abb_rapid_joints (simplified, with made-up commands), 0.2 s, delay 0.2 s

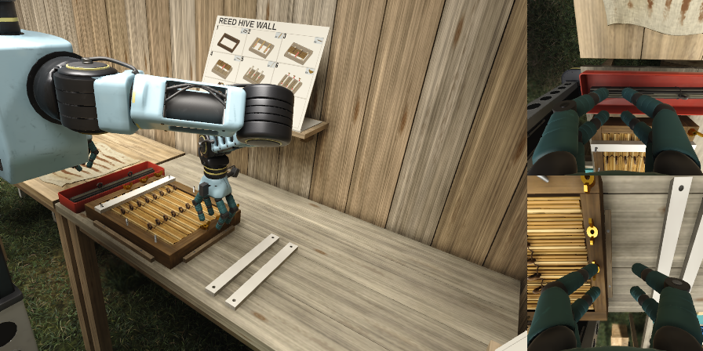R joints 89 55 -120 117 -106 62 -25, 382 -211 97, 0 1 -100, 2 -100 -1, 44, tips 19 -30 131, 19 30 131, -19 30 131, -19 -30 131. L joints 67 87 -98 136 -114 70 55, 295 299 125, -1 0 -100, 100 2 -1, 16, tips 19 16 131, 19 -16 131, -19 -16 131, -19 16 131. Torso joints 813. Base. Camera -219 -768 633, 74 50 -44, 59 -81 7
T_ROB_R: MoveAbsJ [89.1,55.0,-120.5,117.3,-106.2,62.3,-24.6], v10, fine, tool0;
T_ROB_R: g_MoveTo 43.7;
T_ROB_R: Set_thumb [18.5,-30.0,130.8];
T_ROB_R: Set_index [18.6,30.0,131.0];
T_ROB_R: Set_middle [-18.6,29.8,130.9];
T_ROB_R: Set_ring [-18.6,-29.6,130.9];
T_ROB_L: MoveAbsJ [67.1,87.5,-98.4,136.5,-114.4,70.0,54.6], v10, fine, tool0;
T_ROB_L: g_MoveTo 16.2;
T_ROB_L: Set_thumb [18.7,16.4,131.1];
T_ROB_L: Set_index [18.6,-16.1,131.1];
T_ROB_L: Set_middle [-18.6,-16.1,131.3];
T_ROB_L: Set_ring [-18.6,16.2,130.9];
Set_torso [813.2];
Set_base [0.0,0.0,0.0];

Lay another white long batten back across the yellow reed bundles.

T_ROB_R: MoveAbsJ [88.1,69.4,-123.2,111.8,-105.4,58.2,-44.0], v300, fine, tool0;
T_ROB_R: g_MoveTo 43.9;
T_ROB_R: Set_thumb [18.5,-30.8,130.7];
T_ROB_R: Set_index [18.6,30.0,130.9];
T_ROB_R: Set_middle [-18.6,30.0,130.9];
T_ROB_R: Set_ring [-18.6,-29.2,130.7];
T_ROB_L: MoveAbsJ [67.1,87.4,-98.3,136.3,-114.3,70.1,54.5], v10, fine, tool0;
T_ROB_L: g_MoveTo 16.5;
T_ROB_L: Set_thumb [18.7,16.2,131.1];
T_ROB_L: Set_index [18.6,-16.8,131.2];
T_ROB_L: Set_middle [-18.6,-16.4,131.5];
T_ROB_L: Set_ring [-18.6,16.3,130.8];
Set_base [0.1,0.1,0.0];
